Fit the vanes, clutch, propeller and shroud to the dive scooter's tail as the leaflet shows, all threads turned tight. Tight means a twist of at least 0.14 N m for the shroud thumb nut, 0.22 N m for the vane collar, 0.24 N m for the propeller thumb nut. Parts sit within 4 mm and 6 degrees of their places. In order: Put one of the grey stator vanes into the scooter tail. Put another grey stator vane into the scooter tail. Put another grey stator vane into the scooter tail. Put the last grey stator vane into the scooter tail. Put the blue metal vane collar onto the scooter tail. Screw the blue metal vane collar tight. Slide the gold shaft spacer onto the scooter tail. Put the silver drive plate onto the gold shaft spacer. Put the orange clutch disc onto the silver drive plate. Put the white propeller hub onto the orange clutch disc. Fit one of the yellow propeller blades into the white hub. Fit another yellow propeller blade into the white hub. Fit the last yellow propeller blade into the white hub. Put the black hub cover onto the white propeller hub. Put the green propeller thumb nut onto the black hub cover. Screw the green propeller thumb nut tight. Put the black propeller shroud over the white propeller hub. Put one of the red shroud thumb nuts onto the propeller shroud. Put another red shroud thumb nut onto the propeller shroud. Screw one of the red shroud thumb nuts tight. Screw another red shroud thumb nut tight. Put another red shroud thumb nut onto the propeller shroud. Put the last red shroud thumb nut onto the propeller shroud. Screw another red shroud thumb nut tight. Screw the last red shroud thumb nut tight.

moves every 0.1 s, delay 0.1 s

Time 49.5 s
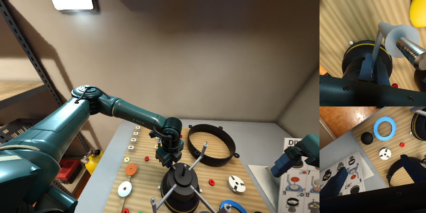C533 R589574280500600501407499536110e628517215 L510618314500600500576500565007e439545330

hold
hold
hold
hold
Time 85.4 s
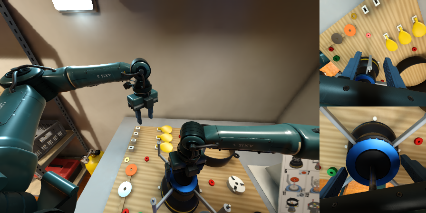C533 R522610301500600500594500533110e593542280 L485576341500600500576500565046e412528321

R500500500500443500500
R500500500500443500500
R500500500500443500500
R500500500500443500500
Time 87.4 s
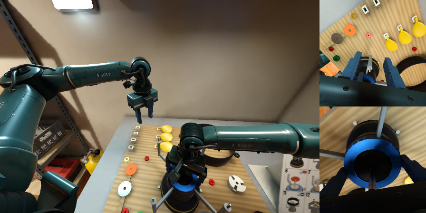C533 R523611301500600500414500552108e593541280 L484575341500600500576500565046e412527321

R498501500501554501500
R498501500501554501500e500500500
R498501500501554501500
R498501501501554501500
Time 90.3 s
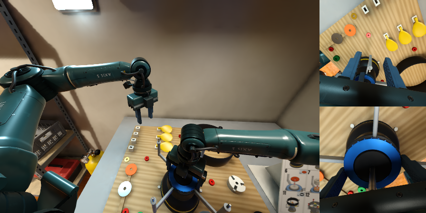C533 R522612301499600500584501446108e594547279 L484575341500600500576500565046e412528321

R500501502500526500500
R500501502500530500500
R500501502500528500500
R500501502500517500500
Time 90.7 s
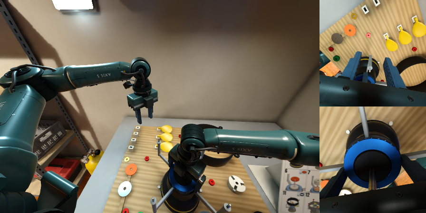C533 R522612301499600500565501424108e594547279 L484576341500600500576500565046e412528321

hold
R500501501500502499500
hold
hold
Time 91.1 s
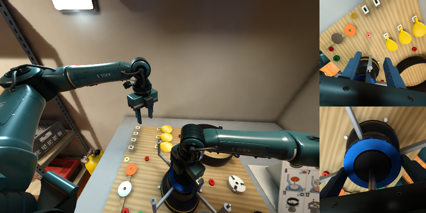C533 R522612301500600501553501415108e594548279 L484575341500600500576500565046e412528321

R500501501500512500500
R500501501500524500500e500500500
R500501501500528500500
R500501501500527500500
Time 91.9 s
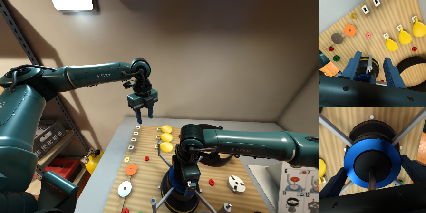C533 R522612301500600501512501401108e594549279 L484576341500600500576500565046e412528321

R500497501500495500500
R500494501500482500500
R500493500500467500500
R501495500500457500500
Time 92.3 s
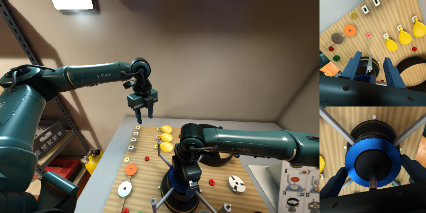C533 R522611301500600501524501403110e594548279 L484576341500600500576500565046e412528321

R501497501500452500500
R500499501500450499500
R500500500500449499500
R499500500500449500500
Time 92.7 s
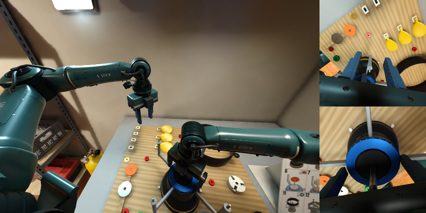C533 R522610301500600500581500442110e594546279 L484576341500600500576500565046e412528321

R500500500500449500500e498494501
R500501500500449500500
R500503500500451500500
R500505500500455500500
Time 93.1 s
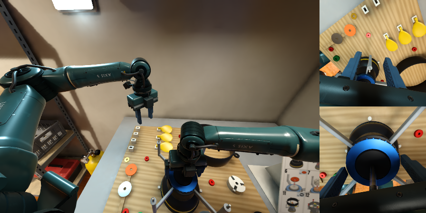C533 R522610301500600500599500516110e593544280 L484576341500600500576500565046e412528321

R500506500500461500500
R500505500500476500500
R500503500500491500492
hold
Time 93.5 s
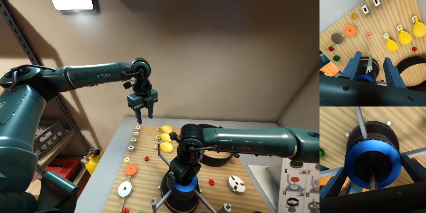C533 R522612301500600500576500565110e593545280 L484576341500600500576500565046e412528321

R500500500500503500500
R500500500500513500500
R500500500500523500493
R500500500500527500504
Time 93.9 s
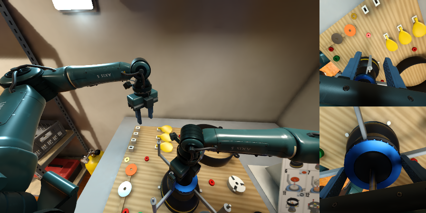C533 R522613301500600500580500560108e593545280 L484576341500600500576500565046e412528321

R500500500500526500500
R500500500500517500500
hold
hold
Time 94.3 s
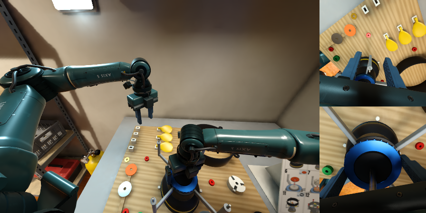C533 R522613301500600500596500529107e593546280 L484576341500600500576500565046e412528321

R500500500500511500500
R500500500500523500500
R500500500500527500500
R499500500500525500500e501498500
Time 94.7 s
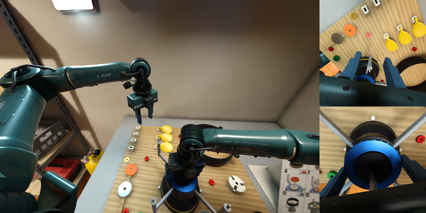C533 R523613301500600500599500511107e593547279 L484576341500600500576500565046e412528321

R499500500500515500500
R499500500500505500500
hold
hold
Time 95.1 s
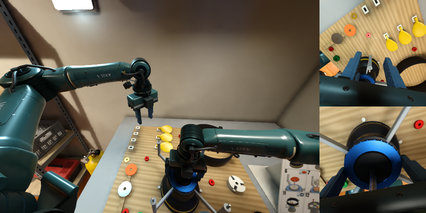C533 R522613301500600500599500487107e593546280 L484576341500600500576500565046e412528321

R499500500500511500500
R499500500500523500500
R499500500500528500500
R499500500500526500500
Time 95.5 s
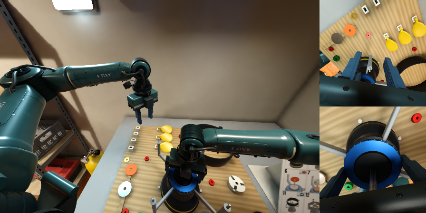C533 R523613301500600500595500470107e593547279 L484576341500600500576500565046e412528321

R499499500500516500500
hold
hold
R499499500500512500500
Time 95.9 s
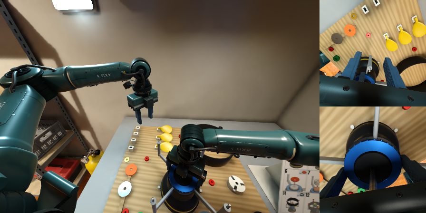C533 R523613301500600500585500447107e593548279 L484576341500600500576500565046e412528321

R499499500500524500500
R499499500500528500500
R498499500500526500500
R498499500500516500500
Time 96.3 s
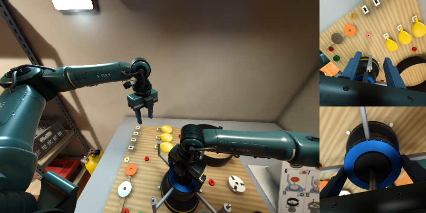C533 R523613301500600500566500425107e594548279 L484576341500600500576500565046e412528321

hold
hold
R498499500500512500500
R498499500500524500500
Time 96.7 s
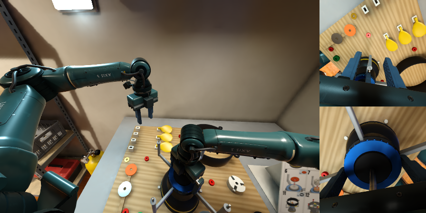C533 R523613301500600500554500416107e594549279 L484576341500600500576500565046e412528321

R498499500500527500500
R498499500500525500500
R498499500500516500500
hold
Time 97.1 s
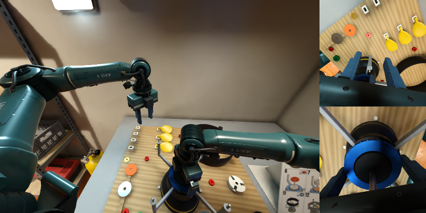C533 R523613301500600500520500402107e594550279 L484576341500600500576500565046e412528321

hold
R499495501500499500510
R499490501500495500500
R499487500500481500500e500489501
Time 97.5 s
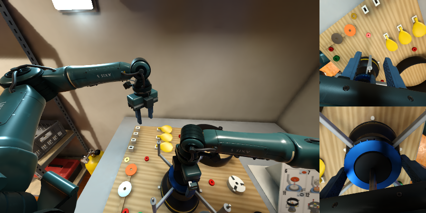C533 R523613301500600500515500401108e594550279 L484576341500600500576500565046e412528321

R500491500500466500500e502490500
R501496500500455500500e501493500
R501499500500447500500
R500500500500444500500
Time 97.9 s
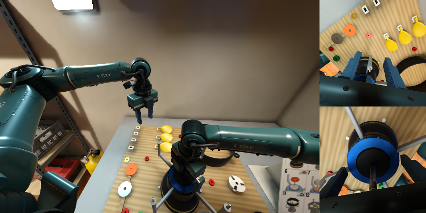C533 R523608301500600501558501418110e594546279 L484576341500600500576500565046e412528321

R500500500500443500500
R500500500500443500500
R500500500500443500500
R500501500500443500500
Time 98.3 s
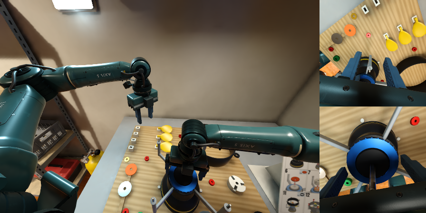C533 R523608301500600500600500491110e594545279 L484575341500600500576500565046e412527321

R500502500500444500500
R500504500500451500500
R500506500500460500500
R500508500500476500500
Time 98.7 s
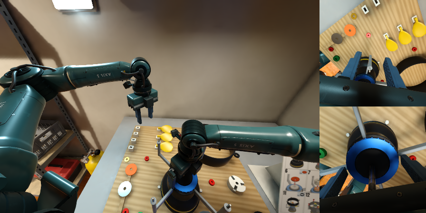C533 R523609301500600500574500567110e594545279 L484575341500600500576500565046e412527321

R500508500500491500492
hold
R500501501501504500500
R500501501501520500500
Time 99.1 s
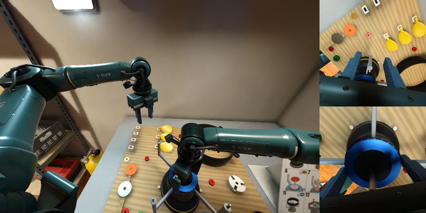C533 R523612301500600500557500582109e594546279 L485575341500600500576500565046e412527321

R500501501500535500491e500500500
R500501501500543500500
R500501501500542500500
R500501501500526500500
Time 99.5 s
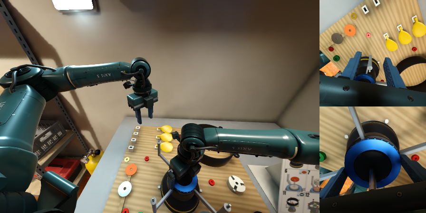C533 R523612301499600500587500549108e594547279 L485576341500600500576500565046e412528321

R500501501500510500500
hold
hold
R500501501500512500500
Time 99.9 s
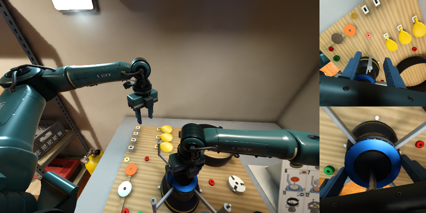C533 R523612301499600500596500528108e594547279 L484576341500600500576500565046e412528321

R500501501500524500500
R500501501500529500500
R500501501500527500500
R500501501500517500500
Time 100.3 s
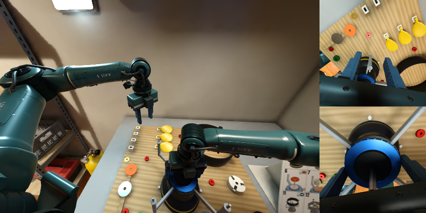C533 R523612301499600500600501500108e594548279 L484576341500600500576500565046e412528321

hold
hold
R500501501500512500500
R500501501500524500500
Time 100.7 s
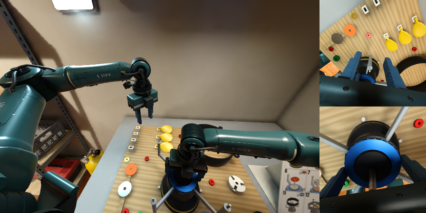C533 R523612301500600500599501486108e594548279 L484576341500600500576500565046e412528321

R500501501500528500500
R500501501500526500500
R500501501500517500500
hold
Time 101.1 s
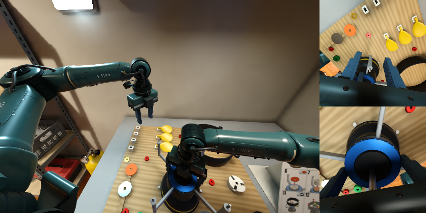C533 R523612301500600500587501451108e594549279 L484576341500600500576500565046e412528321

hold
R500501501500513500500e501497500
R500501501500525500500
R500501501500528500500
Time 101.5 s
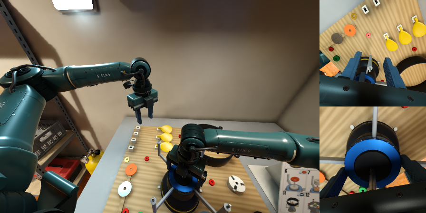C533 R523612301500600500580501441108e594549279 L484576341500600500576500565046e412528321

R500501501500526500500
R500501501500517500500
hold
hold
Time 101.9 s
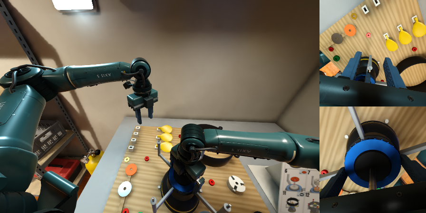C533 R523612301500600501555501417108e594550279 L484576341500600500576500565046e412528321

R500501501500514500500
R500501501500528500500
R500501501500532500500
R500501501500530500500
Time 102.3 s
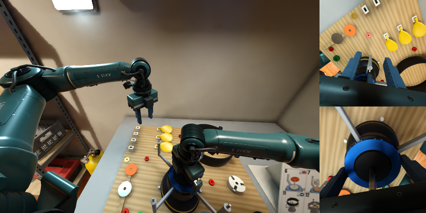C533 R523612301500600501537501407108e594550279 L484576341500600500576500565046e412528321

R500501501500519500500
hold
hold
R500501501500512500500
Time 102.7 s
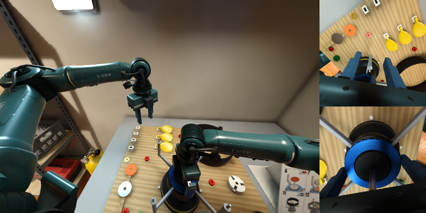C533 R523612301500600501510501401108e594551279 L484576341500600500576500565046e412528321

R501501501500522500500e502508498
R501501501500516500500
hold
hold
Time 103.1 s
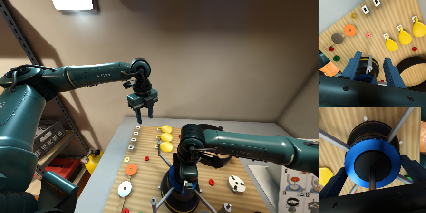C533 R523612301500600501491501400108e594553278 L484576341500600500576500565046e412528321

R501501501500502500510
R501499500
R503483500
R507465501500501500495
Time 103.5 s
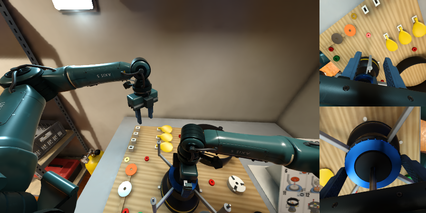C533 R523612301500600500490500401110e594553278 L484576341500600500576500565046e412528321

R521458502
R536460503499500500493
R548466504
R554473505500500500493
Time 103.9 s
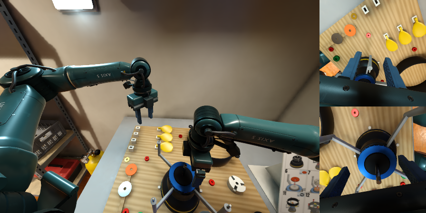C533 R532595302500600500489500401099e602545274 L485576341500600500576500565046e413528321

R556476505
R555477505500500500494
R556476506
R555477505500500499496
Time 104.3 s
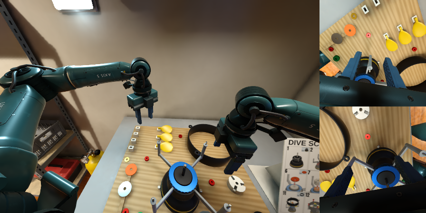C533 R556584303499600501489500401086e616540259 L484576341500600500576500565046e412528321

R547481504
R535485503
R519492502
hold
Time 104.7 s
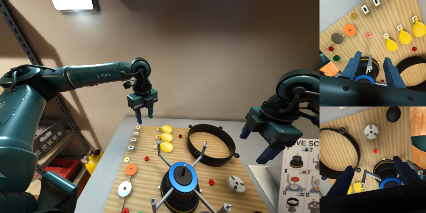C533 R577575305499600501489501401082e623537248 L484576341500600500576500565046e412528321

hold
hold
hold
B499499500
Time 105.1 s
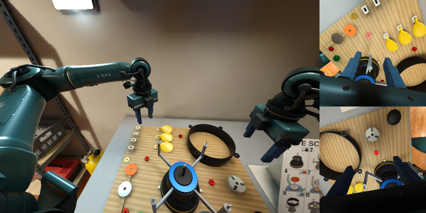C533 R578574305500600501489501401082e624537248 L484576341500600500576500565046e412528321

B492496499
B480491498
B473487497
B476488497
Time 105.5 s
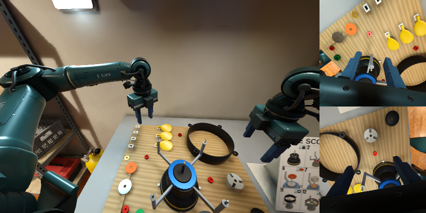C533 R578575305500600500489500401082e624537247 L484576340500600500576500565046e412527319

B487493498
hold
R499501503499500500500
hold
